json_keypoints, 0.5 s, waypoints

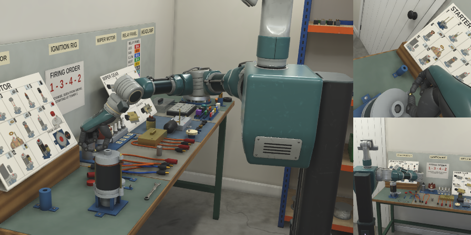R 547 -156 178, 0 0 -100, 96 27 0, 0, tips 16 35 108, 19 54 109, 7 45 63, -10 43 56, -22 42 51. Base. Camera 158 1017 656, 11 -95 -28, -99 -13 4
{"arm": {"points": [546.2, -156.3, 297.8, 536.9, -159.1, 177.7, 556.3, -153.7, 177.8], "thumb": [16.1, 34.7, 107.6], "index": [18.6, 54.3, 109.1], "middle": [6.5, 45.4, 62.6], "ring": [-9.8, 42.5, 56.3], "little": [-22.2, 41.6, 50.7]}, "base": [0.0, 0.0, 0.000]}

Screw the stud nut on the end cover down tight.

{"arm": {"points": [546.1, -156.2, 297.9, 531.6, -160.3, 177.8, 561.3, -152.2, 177.9], "thumb": [17.2, 26.1, 107.5], "index": [17.7, 64.4, 108.0], "middle": [6.6, 44.4, 67.6], "ring": [-9.8, 41.5, 58.3], "little": [-21.2, 40.6, 54.7]}, "base": [-0.2, 0.0, 0.000]}
